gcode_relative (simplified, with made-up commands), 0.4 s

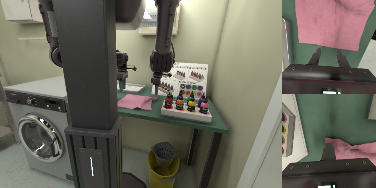R 432 -228 46, 0 0 -100, -99 13 0, 0. L 359 13 86, 0 -1 -100, -99 12 0, 48. Base. Camera -487 -185 343, 94 7 -32, 9 -100 4

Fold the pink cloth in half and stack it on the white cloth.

T1 G91 G1 X-70.2 Y11.9 Z25.0 A-0.3 B0.3 C0.0 S47.7
T2 G91 G1 X-0.4 Y-0.6 Z-2.8
